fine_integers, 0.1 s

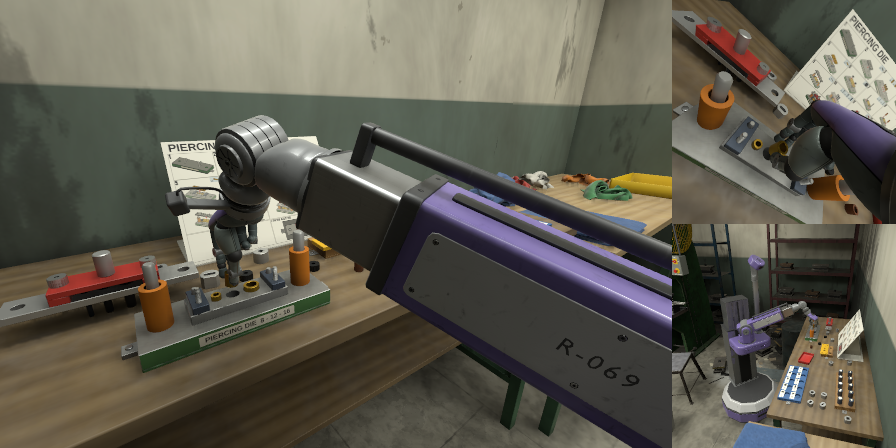R 317 572 85, 0 0 -100, 74 68 0, 14, tips 16 33 122, 24 62 123, 6 63 123, -8 29 68, -17 31 60. Base. Camera -104 337 323, 93 14 -33, 15 -99 0
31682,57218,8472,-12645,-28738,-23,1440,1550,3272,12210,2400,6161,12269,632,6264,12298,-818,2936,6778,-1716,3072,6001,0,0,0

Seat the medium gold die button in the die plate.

31685,57215,8505,-12646,-28745,-23,39,1548,3681,12087,2400,6061,12270,628,6040,12244,-818,2936,6978,-1716,3072,6401,23,9,0
